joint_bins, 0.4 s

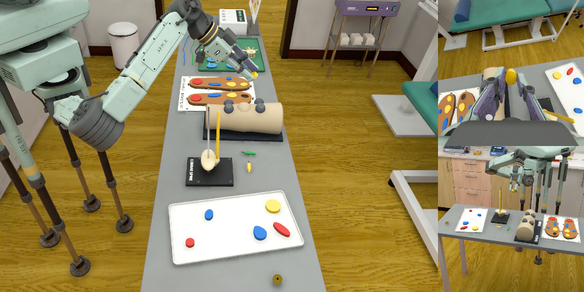R joints 24 110 -56 106 82 -88 61, 696 308 306, 60 39 -69, 46 -88 -10, 23. Torso joints 533. Base. Camera 1092 -448 798, -40 62 -68, 83 56 3

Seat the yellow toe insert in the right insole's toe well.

98 125 111 134 121 143 176 39 128 128 128 128
